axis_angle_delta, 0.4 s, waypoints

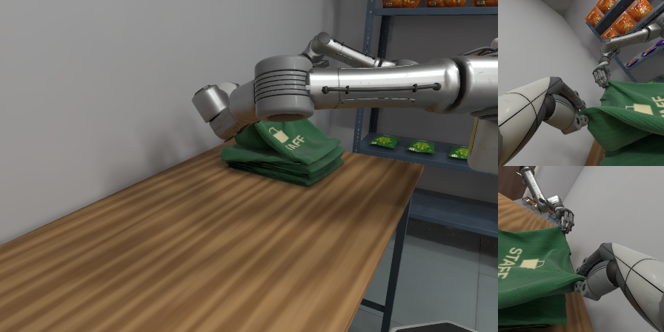R 791 -178 207, 15 34 -93, 37 85 37, 0, tips 18 44 133, 26 61 136, 6 60 136, -11 54 132. L 774 116 209, 29 -64 -71, -29 65 -70, 1, tips 18 -44 133, 25 -61 135, 6 -62 135, -11 -56 131. Base. Camera 69 1051 475, 54 -76 -36, -82 -57 0

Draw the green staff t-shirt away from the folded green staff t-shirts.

right position: -2.4 -0.1 3.8; rotation: 0.90 -0.33 0.27 4.4; thumb: 0.1 1.5 -0.6; index: -0.2 -1.2 -0.4; middle: 0.0 -0.6 -0.3; ring: 0.0 0.0 0.0
left position: -2.4 -0.1 3.6; rotation: 0.66 0.50 -0.56 2.2; gripper: 0.0; thumb: 0.1 -1.5 -0.6; index: -0.1 0.9 -0.3; middle: -0.1 0.5 -0.3; ring: 0.0 0.0 0.0
base: 0.0 0.0 0.0
